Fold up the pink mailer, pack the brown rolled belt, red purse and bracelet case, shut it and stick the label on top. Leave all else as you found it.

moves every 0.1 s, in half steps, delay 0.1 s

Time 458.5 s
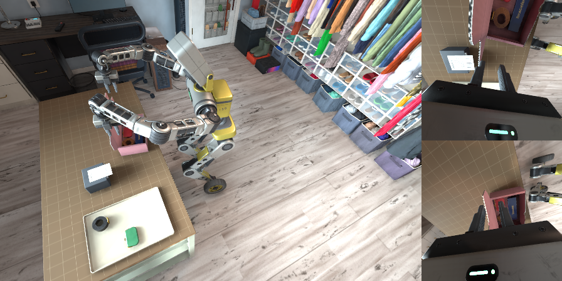C552 R367714497501600500597499523030e417677544 L388715417501600501597499524030e454677398

L486500495
hold
hold
hold
hold
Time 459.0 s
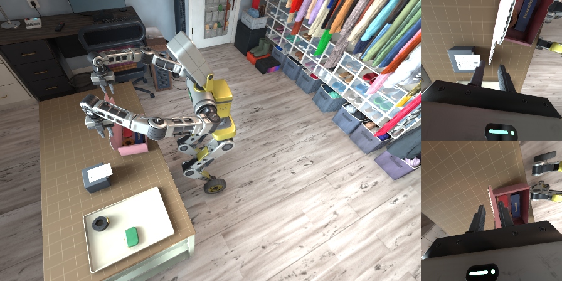C552 R365713495500600500597500524030e417677542 L385714416500600500597500524030e453677400

R500524500 L500526500e502504492
R498550498 L500552498
R498560498500500498500 L498560498500500498500
R500550498500500498471 L498550498500500498470
R500530500 L500528500
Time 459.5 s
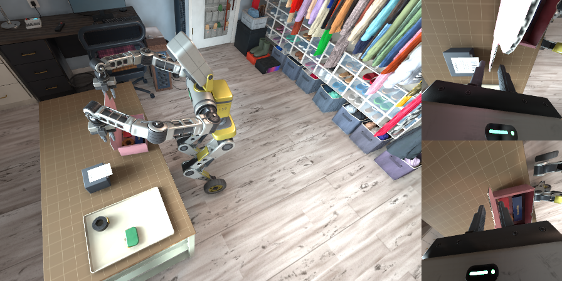C552 R365725495501600500597499524027e415683545 L385725416501600500597499524030e453681397

L500510498
R500502498
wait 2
R502502500500502500500 L502502500500496500500
R508502500500514500500 L508502502500484500500
R514502501500532502500 L516502505500468502500
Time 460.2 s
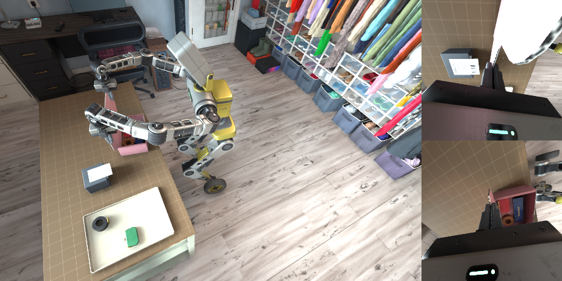C552 R366726495501600500598499521002e415683546 L385727416501600500596499526002e454682395

R522502499500552502500 L522502509500448502500
R528502497500566500500e505488520 L525500515500434500500e517486485
R530502493500576498500 L527500521500424498500e514482491
R532502489500582498500 L527500527502418498500e510486492
R535502483498582502500 L525502531502418502500e512486491
